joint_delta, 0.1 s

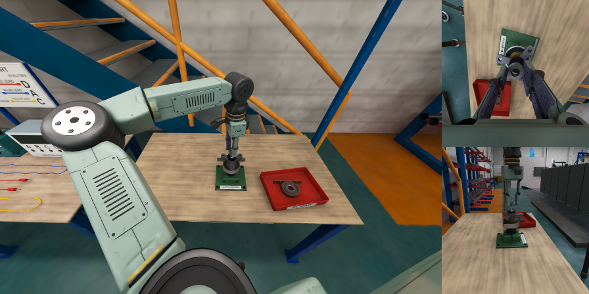R joints -30 113 82 108 66 90 -163, 620 -217 197, -1 0 -100, 99 -14 -1, 30. Torso joints 591. Base. Camera 234 -28 602, 69 -25 -68, -34 -94 0

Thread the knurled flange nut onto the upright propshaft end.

R497500502499504495495491
